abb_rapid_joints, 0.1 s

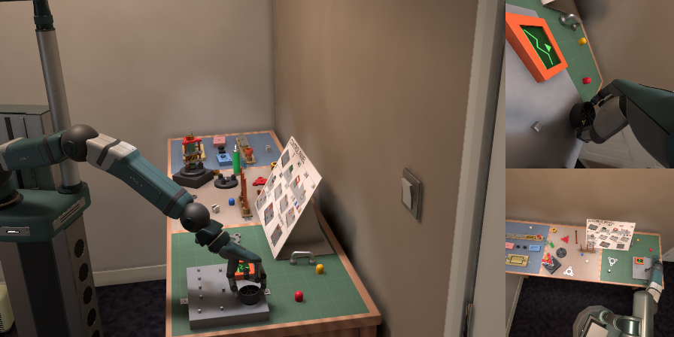R joints -83 66 59 9 -38, 167 771 55, 39 19 -90, -37 93 3, 30, tips 15 16 124, 16 78 125, 6 45 62. Torso joints 656. Base. Camera 1338 1070 867, -91 -21 -36, -21 98 -4
MoveAbsJ [-82.7,66.4,59.0,9.0,-37.6], vmax, fine, tool0;
g_MoveTo 29.9;
Set_thumb [15.2,16.4,124.2];
Set_index [15.7,77.6,125.3];
Set_middle [6.4,44.9,62.4];
Set_torso [656.1];
Set_base [0.0,0.0,0.0];

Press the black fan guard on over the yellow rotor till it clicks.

MoveAbsJ [-82.7,66.7,59.6,7.6,-38.3], vmax, fine, tool0;
g_MoveTo 14.9;
Set_thumb [17.9,45.2,117.3];
Set_index [17.7,49.8,118.2];
Set_middle [6.4,44.9,62.3];
